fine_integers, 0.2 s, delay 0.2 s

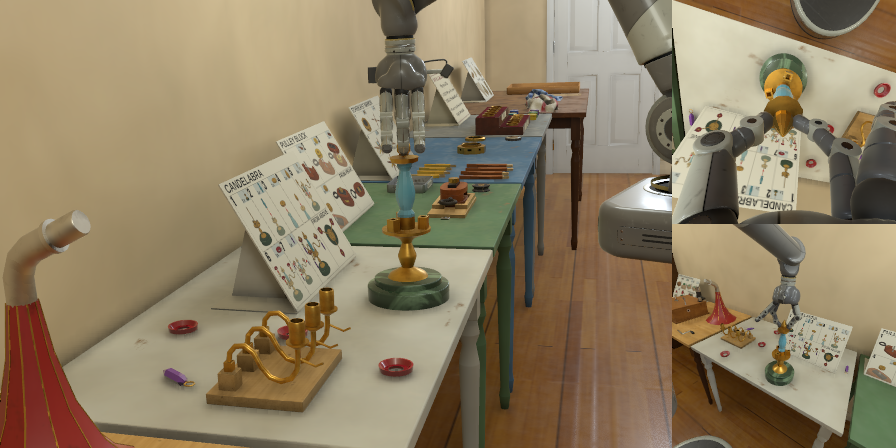R 610 3 1126, 0 0 -100, -53 85 0, 23, tips 0 -26 176, 30 120 161, 0 21 178, -30 123 158. Base. Camera -290 1431 1374, 59 -78 -24, -80 -59 -5
60972,253,112551,8669,-30192,-38,2307,0,-2564,17564,3034,11977,16136,0,2073,17790,-3034,12318,15837,0,0,0

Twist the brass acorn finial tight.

60973,268,112617,6930,-30638,-36,733,0,-1428,17201,3034,10961,16960,0,338,17127,-3034,11055,16826,7,0,1
